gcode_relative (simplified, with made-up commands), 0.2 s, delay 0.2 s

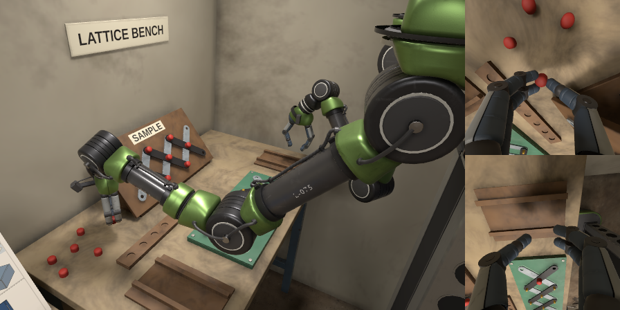R 374 -376 96, -1 0 -100, -100 -1 1, 35, tips 0 -26 145, 12 25 146, -12 26 147. L 698 248 46, -6 4 -100, 78 -62 -8, 10, tips 0 14 145, 12 -15 147, -12 -11 146. Base. Camera 119 702 613, 39 -79 -47, -88 -46 5

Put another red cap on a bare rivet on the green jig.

T1 G91 G1 X0.0 Y0.0 Z0.0 A0.0 B0.0 C0.0 S34.7
T2 G91 G1 X-31.5 Y-27.3 Z1.4 A0.0 B-0.1 C-2.1 S0.0
T2 M100 (thumb) 0.0 -1.1 -1.0
T2 M100 (index) 0.0 1.1 -0.1
T2 M100 (middle) 0.0 1.0 -1.0
